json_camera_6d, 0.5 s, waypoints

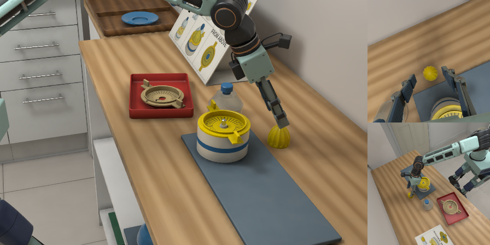R 218 -28 1179, 44 74 51, 15 50 -85, 74. Camera 1526, 2 -86 -51
{"arm": {"position": [0.218, -0.028, 1.179], "rotation": [0.887, -0.448, -0.111, 0.148, 0.504, -0.851], "gripper": 0.074}}

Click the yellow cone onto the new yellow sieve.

{"arm": {"position": [0.230, 0.018, 1.208], "rotation": [0.886, -0.451, -0.106, 0.153, 0.500, -0.852], "gripper": 0.074}}
